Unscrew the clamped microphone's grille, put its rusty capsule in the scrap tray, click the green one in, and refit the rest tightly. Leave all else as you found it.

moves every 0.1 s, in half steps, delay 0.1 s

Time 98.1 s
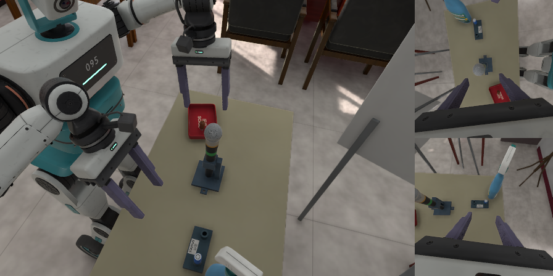C550 R474637320542589484464500407071e398606280 L503626383513598485403516517090e500584464

L472496532479480492500
L478510523483486494500
L488522514490490495500e497504532
L494522505
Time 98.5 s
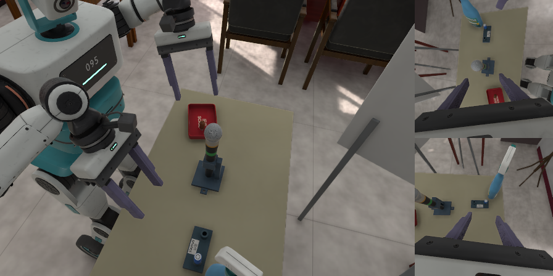C550 R474637320542589484464500407071e398606280 L497625390525593472403525499090e499584478

L497512503
hold
L500500500
hold
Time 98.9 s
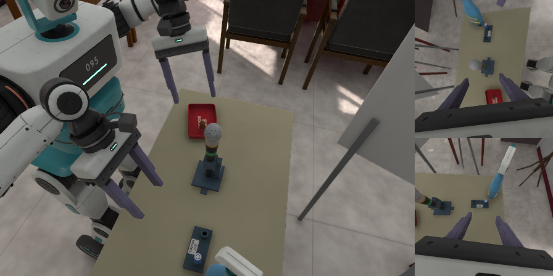C550 R474637320542589483464500407071e398606280 L497627390525593472403525497090e499584479

hold
hold
hold
hold
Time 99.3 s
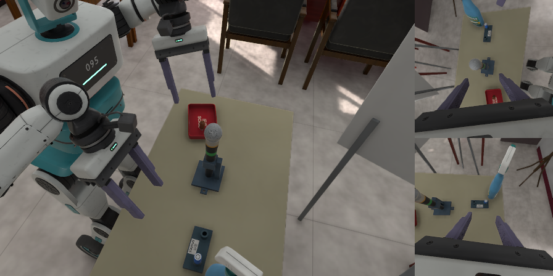C550 R474637320542589483464500407071e398606280 L497627390525593472403525497090e499584479

hold
hold
hold
hold
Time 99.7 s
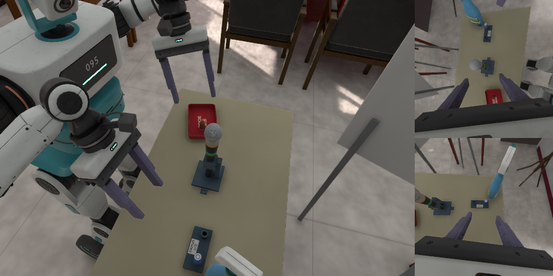C550 R474637320542589483464500407071e398606280 L497627390525593472403525497090e499584479

done
